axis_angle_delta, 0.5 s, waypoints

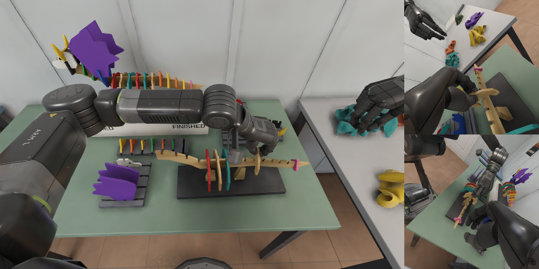R 494 -298 1067, -2 5 -100, -29 96 5, 13, tips 15 33 124, 24 61 126, 6 61 125, -10 40 66, -22 39 60. L 430 -57 973, 20 -4 -98, -28 96 -9, 1, tips 15 -40 124, 23 -56 125, 7 -56 125, -10 -42 56, -22 -41 52. Base. Head 14 46. Camera 84 17 1400, 65 17 -74, 24 -97 -1

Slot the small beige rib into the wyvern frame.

right position: 0.0 0.0 0.0; gripper: 1.3; thumb: 0.0 0.0 0.0; ring: 0.0 0.0 0.0; little: 0.0 0.0 0.0
left position: -0.1 0.1 -1.3; rotation: -0.97 -0.22 0.14 0.1; gripper: 0.0; thumb: 0.2 -1.9 -0.7; index: -0.2 0.9 -0.4; middle: -0.1 0.9 -0.4; ring: 0.0 0.1 0.0; little: 0.0 0.0 0.0
base: 0.0 0.0 0.0
